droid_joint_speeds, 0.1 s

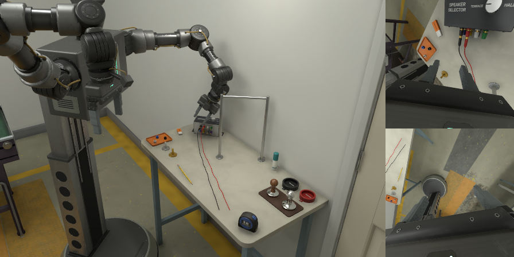R joints -10 135 28 117 -76 44 139, 397 -424 1340, 0 0 -100, 0 -100 0, 110. L joints 93 40 -131 86 -69 28 -146, 432 392 947, -47 -8 -88, 88 -15 -46, 50. Torso joints 869. Base. Camera 887 -1182 1793, -26 83 -48, 95 30 -1

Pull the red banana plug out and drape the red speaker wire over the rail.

[0.01, 0.00, 0.01, 0.01, 0.00, 0.00, 0.01, 0.00, -0.31, -0.26, -0.16, -0.67, -0.02, 0.14, -0.03, 0.55, 0.000, 0.000, 0.000, 0.00]
